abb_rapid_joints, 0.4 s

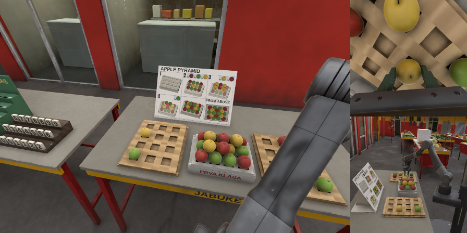R joints 12 47 74 13 63 4, 589 -133 23, -1 21 -98, -38 -90 -19, 55. Torso joints 439. Base. Camera -95 48 626, 67 45 -59, 56 -83 0
MoveAbsJ [12.1,46.6,74.0,13.0,62.9,4.2], vmax, fine, tool0;
g_MoveTo 54.9;
Set_torso [439.1];
Set_base [0.0,0.0,0.0];

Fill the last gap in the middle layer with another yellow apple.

MoveAbsJ [11.3,42.9,74.7,12.6,65.6,5.8], vmax, fine, tool0;
g_MoveTo 51.9;
Set_base [0.1,0.1,0.0];
